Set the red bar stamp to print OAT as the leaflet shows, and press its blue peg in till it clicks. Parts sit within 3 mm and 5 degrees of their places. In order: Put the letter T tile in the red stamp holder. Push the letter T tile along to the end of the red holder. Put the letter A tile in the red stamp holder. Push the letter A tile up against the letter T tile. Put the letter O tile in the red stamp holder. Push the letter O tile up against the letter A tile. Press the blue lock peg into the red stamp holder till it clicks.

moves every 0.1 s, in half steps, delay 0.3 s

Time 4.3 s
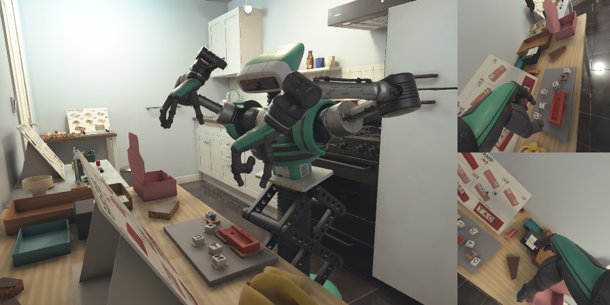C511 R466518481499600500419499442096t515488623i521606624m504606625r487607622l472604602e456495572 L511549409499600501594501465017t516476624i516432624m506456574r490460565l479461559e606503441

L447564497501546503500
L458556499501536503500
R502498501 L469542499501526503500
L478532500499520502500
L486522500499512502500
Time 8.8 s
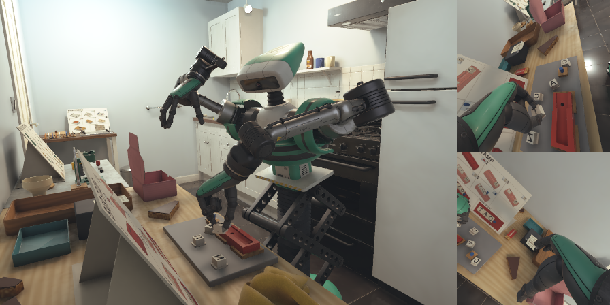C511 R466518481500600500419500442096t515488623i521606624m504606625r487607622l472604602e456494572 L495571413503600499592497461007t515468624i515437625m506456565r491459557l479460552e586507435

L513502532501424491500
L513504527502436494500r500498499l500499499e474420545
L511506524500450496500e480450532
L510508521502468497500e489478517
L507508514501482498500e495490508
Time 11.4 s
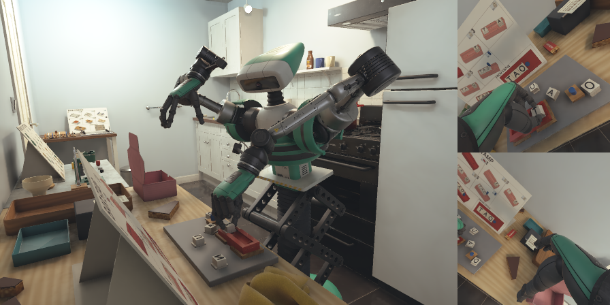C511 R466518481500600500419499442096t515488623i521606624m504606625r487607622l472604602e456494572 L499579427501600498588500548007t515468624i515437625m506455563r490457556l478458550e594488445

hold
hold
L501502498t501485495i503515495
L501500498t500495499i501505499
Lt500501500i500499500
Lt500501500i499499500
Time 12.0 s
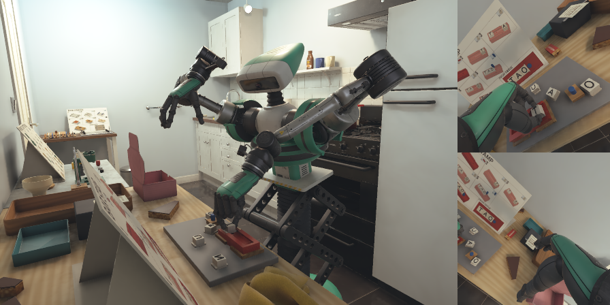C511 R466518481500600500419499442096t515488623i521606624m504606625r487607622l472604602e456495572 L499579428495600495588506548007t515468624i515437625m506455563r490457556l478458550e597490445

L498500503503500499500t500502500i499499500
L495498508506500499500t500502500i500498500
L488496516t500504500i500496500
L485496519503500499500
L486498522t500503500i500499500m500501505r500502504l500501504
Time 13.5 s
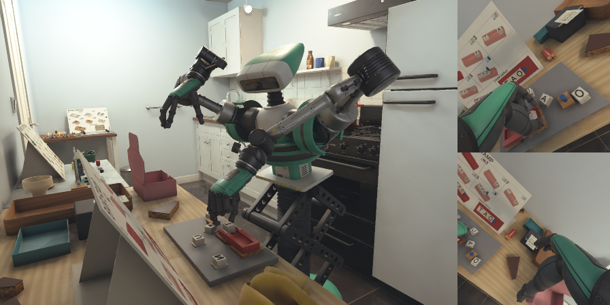C511 R466518481500600500419499442096t515488623i521606624m504606625r487607622l472604602e456495572 L495578433496600499588504548014t515474624i515433626m507457573r490459565l479461559e593488445

L505500492t500496500i501506500
L509500487t500496500i501506500
L512500477t500495500i501506500
L516500472t500495500i501506500
L518500469t500495500i501505500
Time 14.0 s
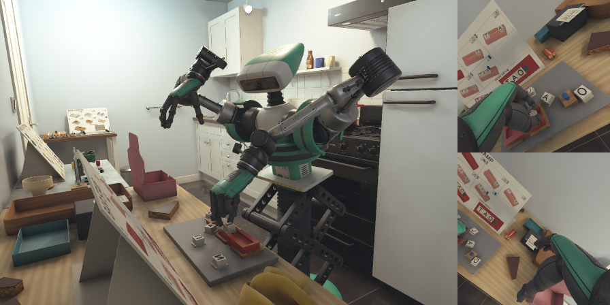C511 R466518481500600500419499442096t515488623i521606624m504606625r487607622l472604602e456495572 L496578431496600499588504548003t515467624i516442626m507457574r490460566l479461559e593488445

L519498467t500495500i500504499
L519498467t500495500
L519500467t500495498i501506498e511500502
L519498467t500495498i501507498m500500497r500500497l500500497
L518498469i501506498
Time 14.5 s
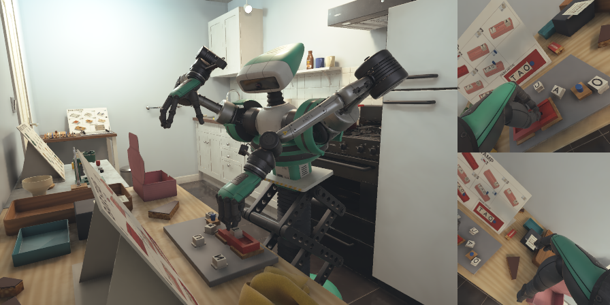C511 R466518481500600500419499442096t515488623i521606624m504606625r487607622l472604602e456495572 L501579423496600499588504548000t515461625i517448626m507457574r490460566l479461559e597490445

L516500472m500500497r500500497
L511498479m500500497r500499498l500499498
L509498487t500496499i500499500m500500499r500499499l500499500
L505500492t500496499i500499500m500500501r500500501l500500501
L503500495m500500503r500501502l501501502
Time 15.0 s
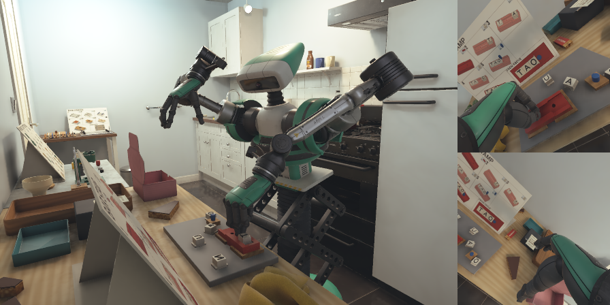C511 R466518481500600500419499442096t515488623i521606624m504606625r487607622l472604602e456494572 L505579415496600499588504548000t515461625i517451625m507457571r490460563l479461556e601491445

Lt500497499r500501503l501501502
Li500499500m500500502
Ll500500501
Lt500496499
hold
hold
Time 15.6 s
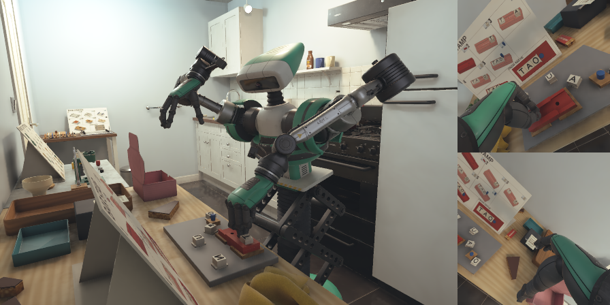C511 R466518481500600500419499442096t515488623i521606624m504606625r487607622l472604602e456494572 L506579413497600499588504548000t515462625i517451625m507457573r490460565l479461559e602492445

hold
Lt499497499
Li500498500
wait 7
L500486504
L496472509500502500500t499501499i499494501
L485466519500516500500t499510500i498485502m500500501
L474470529500536500500t500516500i498479501r500500501l500500501
L464484538500556500500t500516500i498476501
L456498546500568500500t500509500i499485499
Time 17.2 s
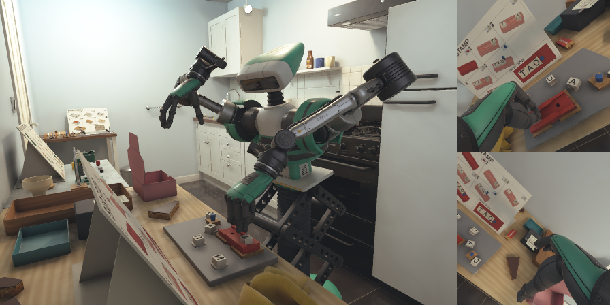C511 R466518481500600500419499442096t515488623i521606624m504606625r487607622l472604602e456494572 L505575415497600498588504547000t515463624i517449625m507457573r490460565l479461559e603492446

L452504550500572500500i499495498
L450504551500574500500
L454504549500572500500
L456504546502566501500
L465502537502552501500t500499499
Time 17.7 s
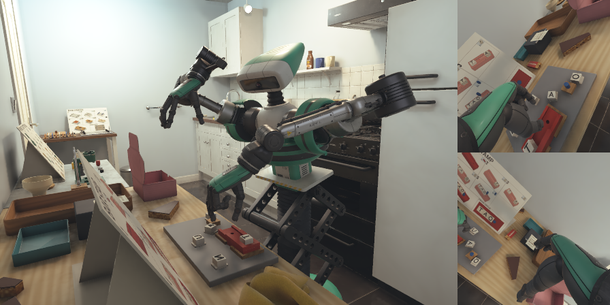C511 R466518481499600500419499442096t515488623i521606624m504606625r487607622l472604602e456494572 L495572425497600500600503494022t514479625i515427626m507457574r490460566l479461560e601503440

L474502529502540501500
L484500518502526501500
L491500511500516500500
L496500507499508502500
Lt500500501
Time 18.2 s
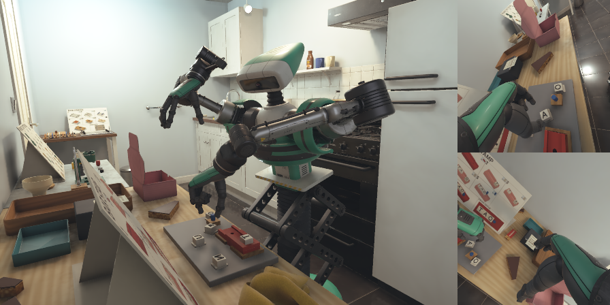C511 R466518481500600500419499442096t515488623i521606624m504606625r487607622l472604602e456494572 L486573435497600502586503448021t515478624i515428625m507457574r490460566l479461560e587507436

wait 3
L500500500
hold
hold
L505512496500498500500t501498499
L509526494t501493499i501504500m500500499r500500499l500500499
L509536494501498498500t500499500i500500501m500500501r499500500l501500500
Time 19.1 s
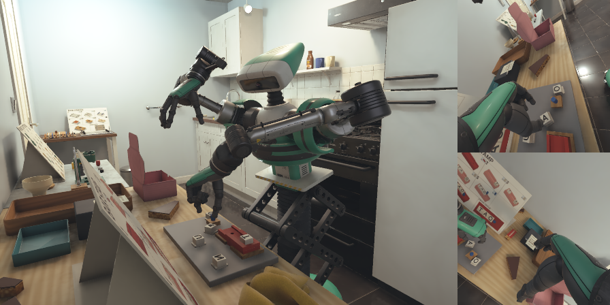C511 R466518481500600500419499442096t515488623i521606624m504606625r487607622l472604602e456494572 L485573436497600502583504444021t514478625i515428625m507457574r490460566l479461560e584507435

L508536495500498500500t500496500i500503500m499500500
L504530498t500502500i500499500r500500501l500500501
L502520501m500499500
L500508500i500499500
hold
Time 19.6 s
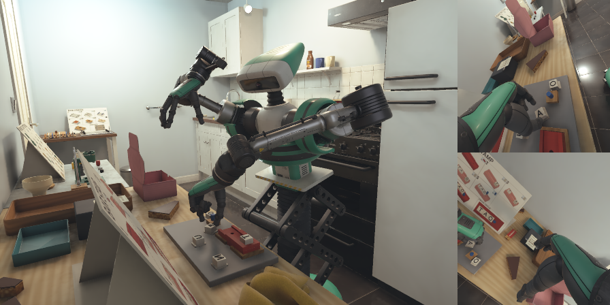C511 R466518481500600500419499442096t515488623i521606624m504606625r487607622l472604602e456494572 L487580435497600502584503446017t515475624i515429626m506457574r490460566l479461559e585510435

L500500500
hold
Lt500498500i500502500
Lt500496500i500504500
hold
Lt500497500i500504500
Lt500497500i500504500
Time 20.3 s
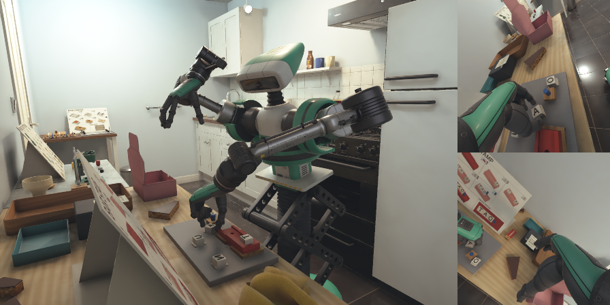C511 R466518481500600500419499442096t515488623i521606624m504606625r487607622l472604602e456494572 L487583434497600502584504446018t515476624i515429625m507456574r490460566l478461560e585511434

Lt500497500i500504500
Lt500497500i500504500
Lt500497500i500505500
Lt500497499i500504498r500500499l500500499
Lt501490497i502511496m500500498r500500497l500500497
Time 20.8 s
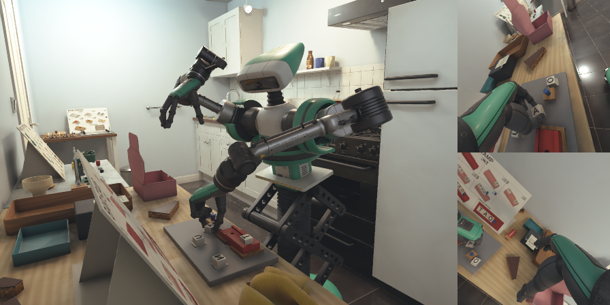C511 R466518481500600500419499442096t515488623i521606624m504606625r487607622l472604602e456494572 L487583434497600502584504446010t515470624i515435626m507456574r490460566l478461560e585511434

Lt501482494i503518493m500500497l501500497
Lt502481494i503518494r500500497
L502496501m500500497r500500497l501499497
L502480501m500500497r500500497
L500462500500498500500m500500497r500500497
L503448499499488497500m500500497r500500497l500500498
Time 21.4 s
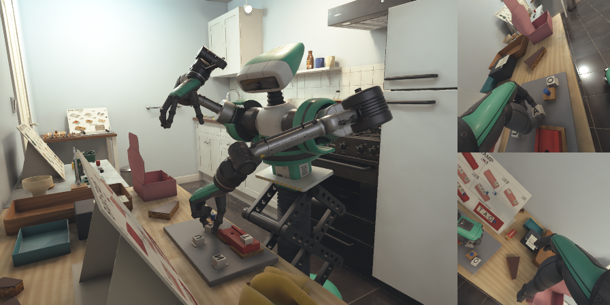C511 R466518481500600500419499442096t515488623i521606624m504606625r487607622l472604602e456494572 L487583434497600502584504446007t515469624i515438625m507456571r490460563l479461557e585511434

L508448495498474496500e523466512
L516464489497454493500m500500497r500499497l500500498e531458518
L521482485496436491500e531452522
L525492483498426489500m500500497l500499498e522440528
L525496483498424489500
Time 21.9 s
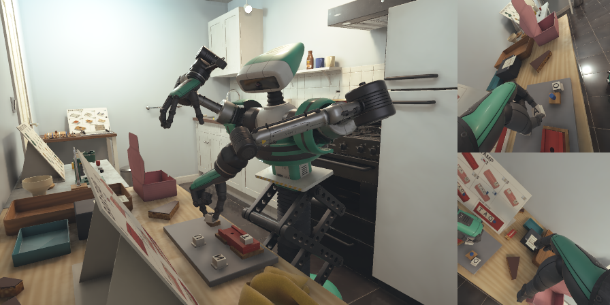C511 R466518481500600500419499442096t515488623i521606624m504606625r487607622l472604602e456494572 L488574434498600501588502453007t515469624i516438625m507456567r490460559l479460553e588506436

L526500481499426487500m500499498r499499499l500499499
L526502481500430488500e475424546
L524504482501442491500e481450533
L520506484502456494500r500498499l500499500e491476518
L519508486500470496500e500494504
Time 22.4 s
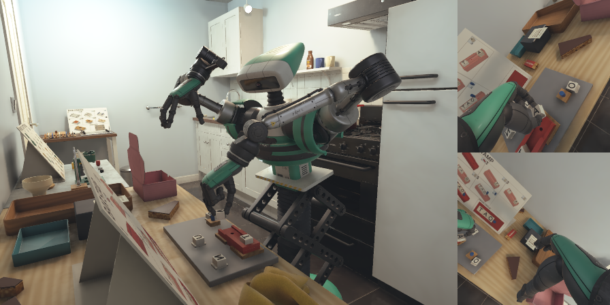C511 R466518481500600500419499442096t515488623i521606624m504606625r487607622l472604602e456494572 L494571430507600501599492514008t515469624i516438625m507455564r490459557l478459551e592490444

L514510490499482497500e503502499
L508506495
hold
hold
hold
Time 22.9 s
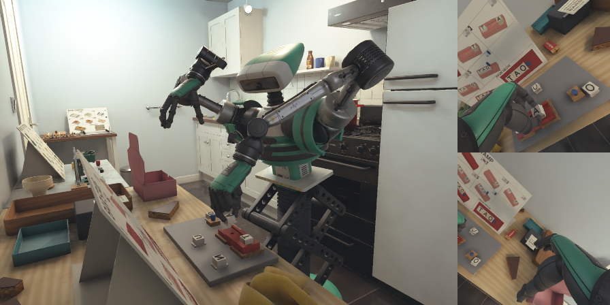C511 R466518481500600500419499442096t515488623i521606624m504606625r487607622l472604602e456495572 L499573426511599506587487548008t515469624i516438625m507455563r490457556l478458551e590483448

hold
L497512505498500499500e495506492
L493522507497502498500e491514487
L494520506e494516487
L498514503e500518488
L499506502e505516489
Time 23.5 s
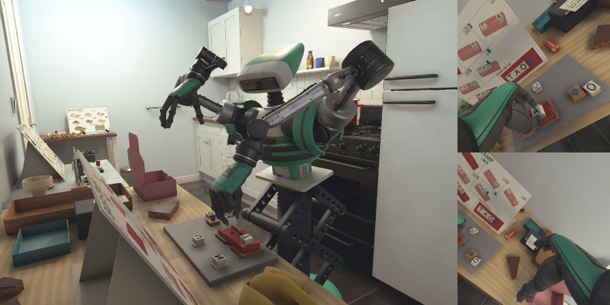C511 R466518481500600500419499442096t515488623i521606624m504606625r487607622l472604602e456495572 L499574426512599505586487549008t515469624i516438625m507455563r490457556l478458551e590484448

L500504500e504514491
L497500498499500502500e503508495
L497502498498500503500
L501502498495500508500
L503502499491500513500
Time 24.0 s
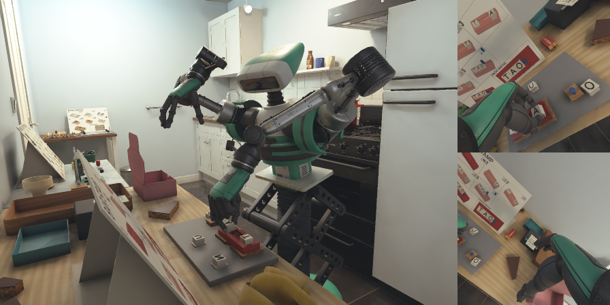C511 R466518481500600500419499442096t515488623i521606624m504606625r487607622l472604602e456494572 L498578427512599504587487548008t515469624i516438625m507455563r490457556l478458551e589488445

L506504502490500515500
L506504502492500516500
L506502502495500511500t502480493
L504502500497500505500
hold
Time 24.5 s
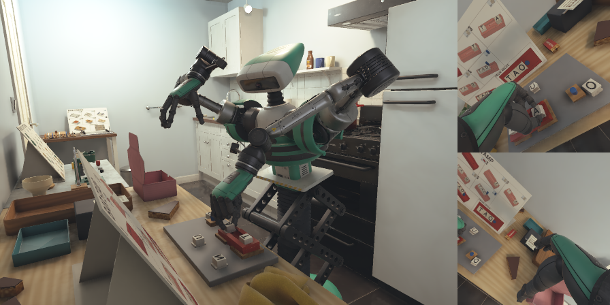C511 R466518481500600500419499442096t515488623i521606624m504606625r487607622l472604602e456495572 L499579427504600499587497549008t516469624i516438625m507455563r490457556l478458551e593489445

hold
hold
hold
L500500500t500491497i501509497
L500498500t500501500i500501500
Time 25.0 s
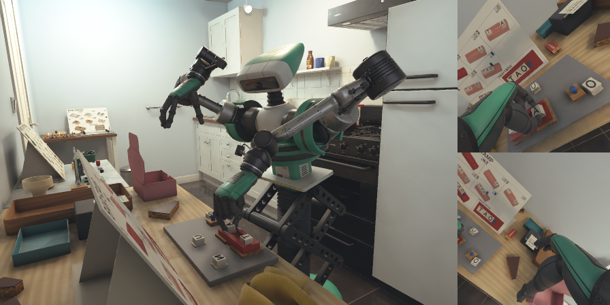C511 R466518481500600500419499442096t515488623i521606624m504606625r487607622l472604602e456495572 L499579427499600496587503549008t516469624i515438625m507455563r490457556l478458551e596490444

Li500499500
Lt500501500i500499500
L498498503502500501500t500501500i500498500
L495496508505500503500t500502500i500498500
L490496515t500503500i500497500
L487496520502500504500i500498500
L486498522m500501503r500501502l500501501
L490498520t500501500i500499500m500501507r500503503l501502505e486492503
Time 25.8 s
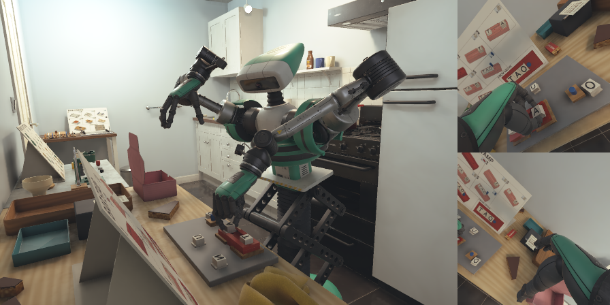C511 R466518481500600500419499442096t515488623i521606624m504606625r487607622l472604602e456495572 L499579428498600498587503549012t515472624i515434625m507455563r490457556l478458551e596490444

L494500513m500502507r500501505l500501503
Lt500501500i500499500m499501506r500501503l501502505
Lm499500505r500499505l501501504
Lm500500502r500501505
Lt500498500i500503500m500499503r500501505l500500503
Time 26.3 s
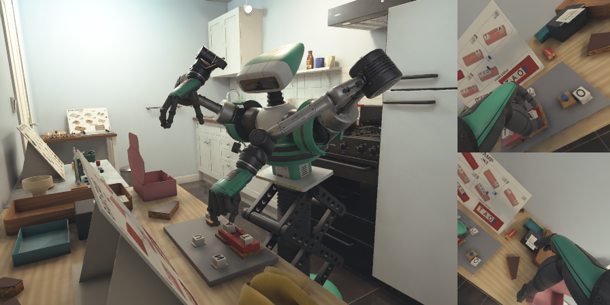C511 R466518481500600500419499442096t515488623i521606624m504606625r487607622l472604602e456495572 L496578432497600498587504549015t515474624i515432625m507456569r490459559l478460554e593489445

Lt500496500i500505500
L501498498
L502498497t500497500i500505500
L504500493t500497500i500505500
L506502490i500505500
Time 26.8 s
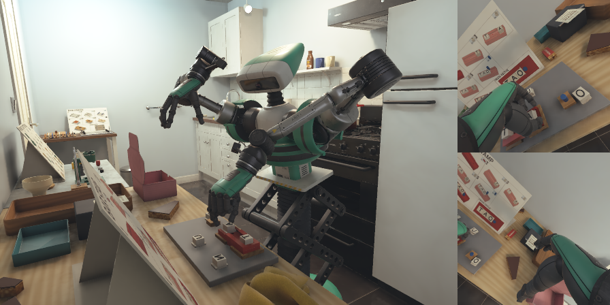C511 R466518481500600500419499442096t515488623i521606624m504606625r487607622l472604602e456495572 L496578432496600499587504549013t515473624i515433625m506456574r490460566l478461559e593489445

L507500485t499497500i500505500
L510500480t500497500i501505500
L513500475t500497500i501505500
L516500475t500497500i501506500
L517498473t500497501i501505500
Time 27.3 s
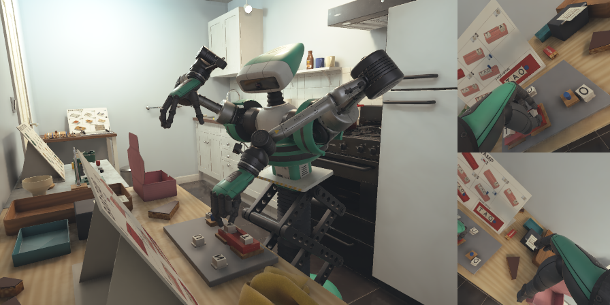C511 R466518481500600500419499442096t515488623i521606624m504606625r487607622l472604602e456495572 L497578430496600499587504549006t515469624i516441626m506456575r490460566l478461560e595490445

L516498472t499497500i500504499
L514498474t500496500
L512500477t500495500
L512500481t500495500
L509500487t500495500i500501500
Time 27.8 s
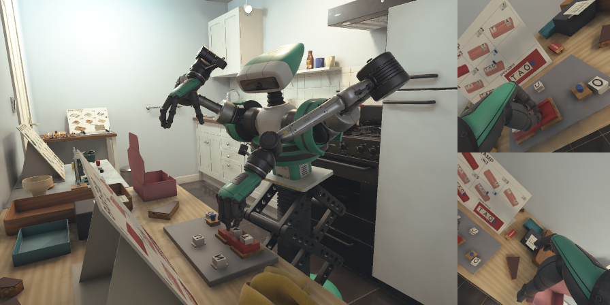C511 R466518481500600500419499442096t515488623i521606624m504606625r487607622l472604602e456495572 L501578423496600499587504549000t515464625i517448626m506456575r490460566l478461560e599491445

L506498490t500496498i500503499m500501499
Lt501495498i501506498m500501497r500500498l501500498
Lr500500497l501500497
Li501505499m500500497r500500497
Lm500500497r500500497l500500498
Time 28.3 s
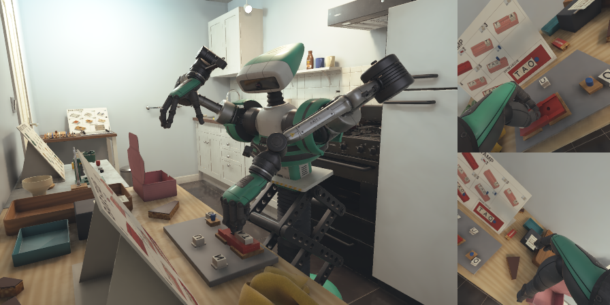C511 R466518481500600500419499442096t515488623i521606624m504606625r487607622l472604602e456495572 L503579419496600499587504549000t515460625i516447626m506456575r490460566l478461560e601493445

Lr500499498l500499498
Lm500500498r500499498
L499492502t499497499i500502499r500499499
L497476505t499506500i499493501m500500502r500500502l500501501
L490466522500498500500t499515500i498480502m500500505r500501504l500502503e497478512
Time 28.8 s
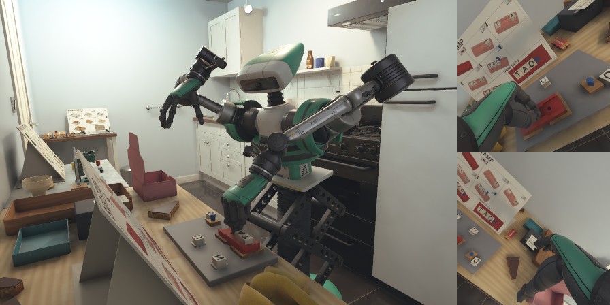C511 R466518481500600500419499442096t515488623i521606624m504606625r487607622l472604602e456495572 L503579419497600499587504549000t516460624i517449626m506457570r490460562l479460556e601493445

L479468548500496500500t500516500i498477501r500501504l500501504e480466516
L465480573500494500500t500512500i498481500l500500502
L456494591501492498500l500500501
L451504599501492498500i500498498e441484500
L450508601500492500500e440508486
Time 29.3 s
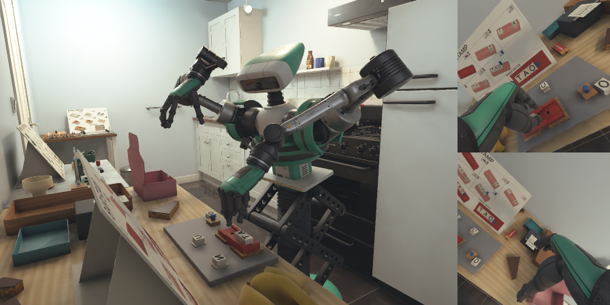C511 R466518481500600500419499442096t515488623i521606624m504606625r487607622l472604602e456494572 L502574421496600499587504550005t515469625i516441627m506457572r490460564l479461557e600489447

L456506591500492500500e446522477
L466504576500494500500e452524479
L475502558500496500500e460520484
L482502539e473516490
L490500520e483508496
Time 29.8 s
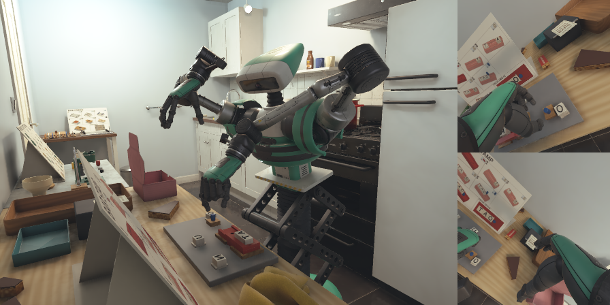C511 R466518481500600500419499442096t515488623i521606624m504606625r487607622l472604602e456495572 L489573447498600498582503557020t515478624i515429625m506457574r490460566l478461559e585487446

Le494504498
L499498502
hold
hold
hold
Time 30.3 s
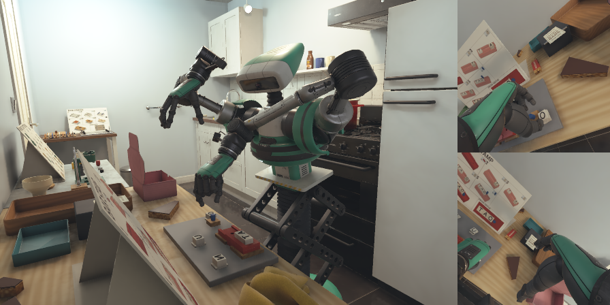C511 R466518481500600500419499442096t515488623i521606624m504606625r487607622l472604602e456494572 L485573456498600498581503558020t515478624i515429625m506457574r490460566l478461559e579489443

L501514498
L504526498500498500500
L504534498
L501534498e493524486
L500528500e497532482
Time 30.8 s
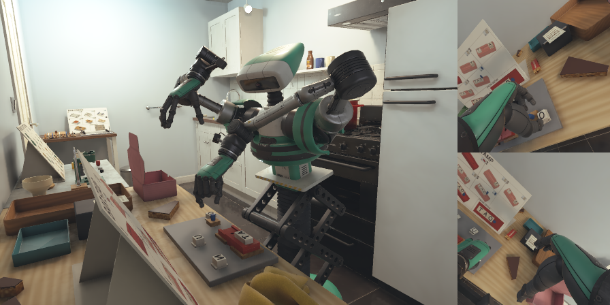C511 R466518481500600500419499442096t515488623i521606624m504606625r487607622l472604602e456494572 L485575456498600498581503558020t515478624i515429625m506457574r490460566l478461559e578490443

L500520500e500526486
hold
hold
hold
hold
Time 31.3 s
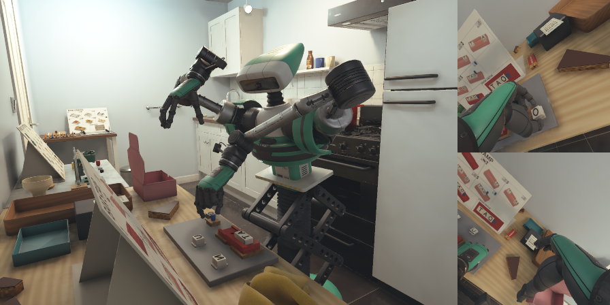C511 R466518481500600500419499442096t515488623i521606624m504606625r487607622l472604602e456495572 L485582456498600498581503559020t515478624i515429625m506457574r490460566l478461559e576496440

Lt500496500i500502500
Lt500494500i500504500
Li500504500
Lt500495500i500504500
Lt500496500i500504500
Lt500496500i500504500
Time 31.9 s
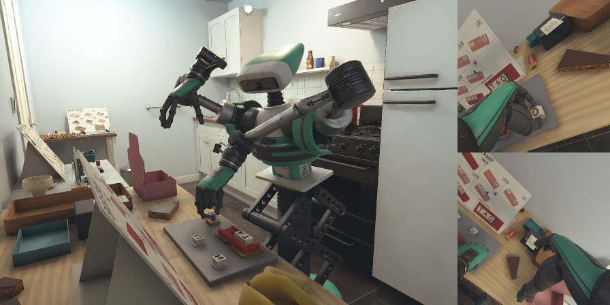C511 R466518481500600500419499442096t515488623i521606624m504606625r487607622l472604602e456495572 L485582456497600498581503559015t515474624i515431625m506457574r490460566l478461559e576496440

Lt500496500i500504500
Lt500499500i500501500
Lt501492498i501508498m500500499r500499499
Lt501485495i502515495m500500497r500500497l501499498
L500498500t502480493i503519493
L500482500m500500497r500500497l501499497
L501462498t502481493i503519493m500500497r500500497
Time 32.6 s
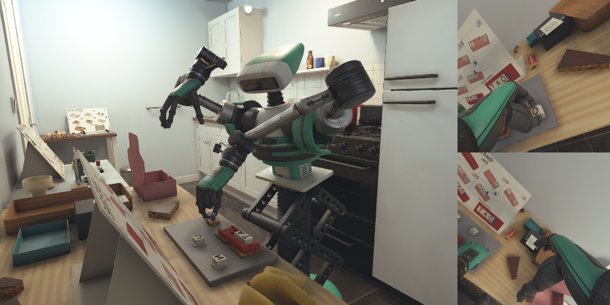C511 R466518481500600500419499442096t515488623i521606624m504606625r487607622l472604602e456495572 L485582456497600498581503559008t515469625i515436625m506457573r490460565l478461559e576496440

L504448493500502500500m500500497l500500498
L510444480502504497500m500500497r500500497l500500498
L522460450505506492500
L534482422508508488500m500500497r500499497l500499498
L540498407509510487500
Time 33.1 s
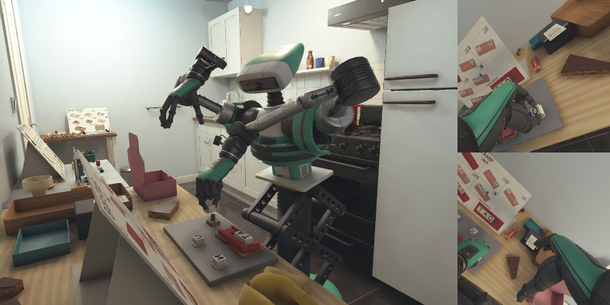C511 R466518481500600500419499442096t515488623i521606624m504606625r487607622l472604602e456495572 L486574455498600498581503558006t516468624i516436625m506457568r491460561l479460555e580494441

L539500409508512488500m500500497l500499498
L532504423506510490500m500499498r499499499l500499498
L525506442504506493500
L518510461502504494500
L510510478499502497500m500499499r500499499
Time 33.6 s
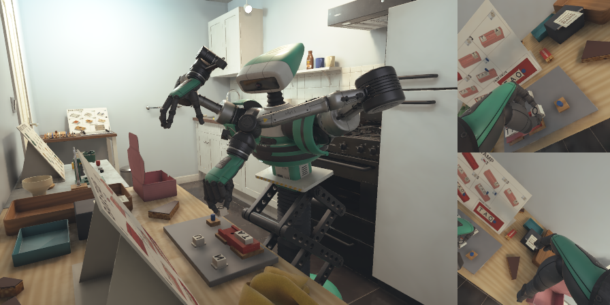C511 R466518481500600500419499442096t515488623i521606624m504606625r487607622l472604602e456495572 L495571434507600505585491551006t516467624i515436625m507456564r491459557l479459552e594499439

L504506491
L502500497
hold
hold
hold
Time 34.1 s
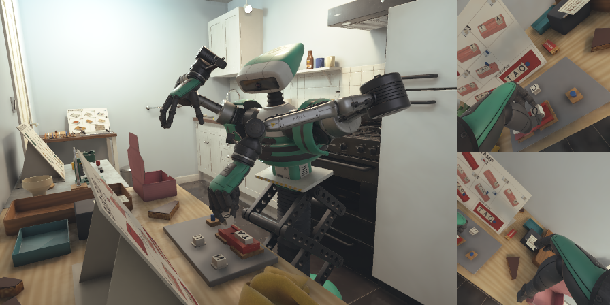C511 R466518481500600500419499442096t515488623i521606624m504606625r487607622l472604602e456495572 L498573427511599506586488549007t516467624i515436625m507455563r490458556l478458551e597503439

L502512501497502501500
L506522502494502501500
L506522502494502501500
L502512501
L500506500
L498502499
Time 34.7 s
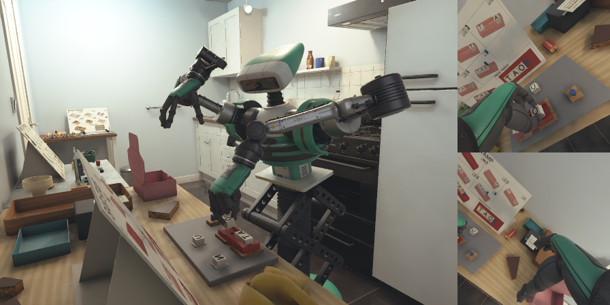C511 R466518481500600500419499442096t515488623i521606624m504606625r487607622l472604602e456495572 L499576427511599504587489548007t516467624i515436625m507455563r490458556l478458551e598504438

L497502498
L497502498499500502500
L500502500495500508500
L503504502493500515500
L506504502492500516500
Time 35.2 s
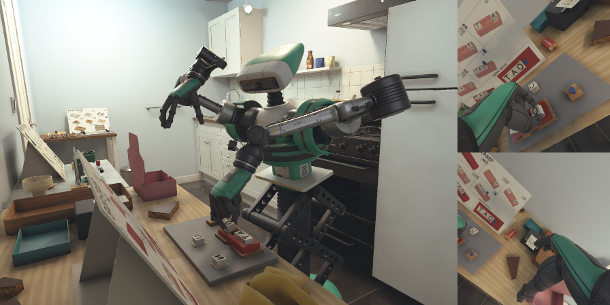C511 R466518481500600500419499442096t515488623i521606624m504606625r487607622l472604602e456495572 L499577427510599502587490548007t516467624i515436625m507455563r490458556l478458551e597504438

L506504502492500516500
L506504502492500512500
hold
hold
hold
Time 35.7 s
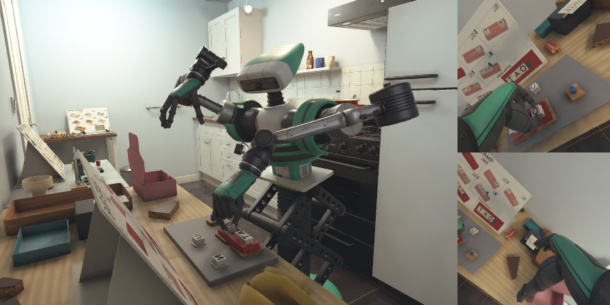C511 R466518481500600500419499442096t515488623i521606624m504606625r487607622l472604602e456495572 L499579427499600497587502548007t516468624i515437625m507455563r490458556l478458551e604509438

Lt500490497i501510497
L500498500t501500500i500501500
Lt500501500i500499500
Lt500502500i500499500
L498498503502500501500t500502500i500498500
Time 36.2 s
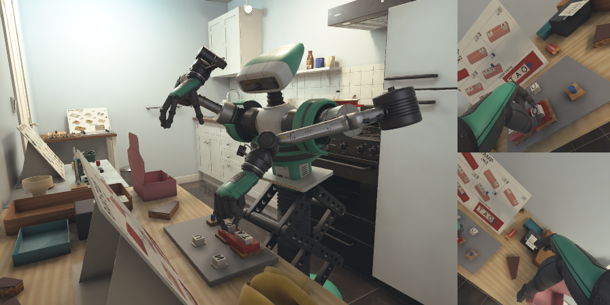C511 R466518481500600500419499442096t515488623i521606624m504606625r487607622l472604602e456495572 L499579427497600495587505548007t516468624i515437625m507455563r490458556l478458551e605511438

L495496508504500500500t500502500i500498500
L491496513506498502500t500502500i500498500
L488496519t500503500m500501504r500501502l500501501
L487498520502500501500t500503500i500499500m500501506r500502506l500501503
L489498517i500499500l500501503
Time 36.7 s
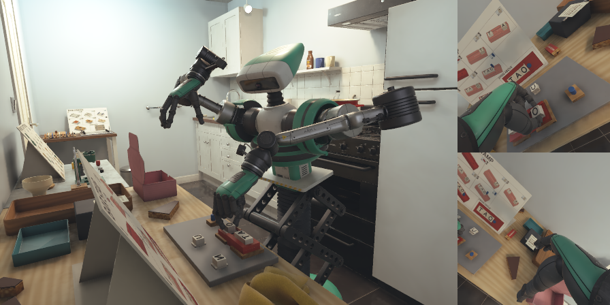C511 R466518481500600500419499442096t515488623i521606624m504606625r487607622l472604602e456495572 L499578427497600496587505548012t515471624i515434625m507455563r490458556l478458551e605511438

L494500510m500499504l501502506
Lm500499504r500500502l500500503
Lm500500502r500500502l500500503
Lt500501500m500500502r500500502l500500502
Lm500500502r500500502l501501503
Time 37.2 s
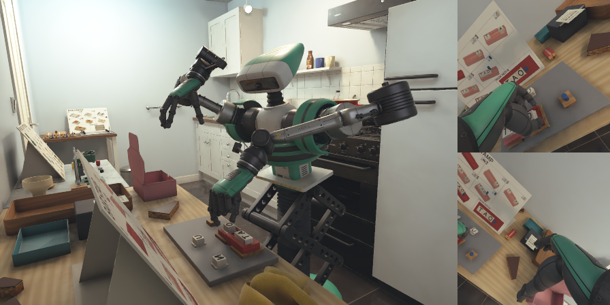C511 R466518481500600500419499442096t515488623i521606624m504606625r487607622l472604602e456495572 L496578431496600498587504549016t515474624i515431625m507456568r490460562l478460555e602508438

Lr500500502l501500501
Lt500495500i500504500m499501503r500500502l501500501
L501498498t500495500
L502498497i500504500
L503500495t500496500i500504500
L504502493i500504500
